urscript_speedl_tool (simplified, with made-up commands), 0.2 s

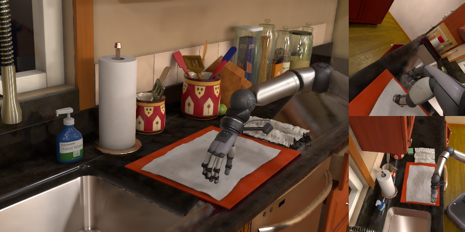R 147 508 1024, 0 100 0, -63 0 -78, 46, tips 13 12 105, 18 70 106, 3 71 105, -10 71 102. Camera 1487, 2 33 95, 100 -5 0

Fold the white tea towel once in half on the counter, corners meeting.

speedl(in_tool([0.003, -0.003, 0.044, 0.00, 0.00, 0.00]), a=5)
rq_move(98)
set_thumb([-0.009, -0.072, 0.006])
set_index([0.000, 0.027, 0.000])
set_middle([0.000, 0.000, 0.000])
set_ring([0.000, 0.000, 0.000])
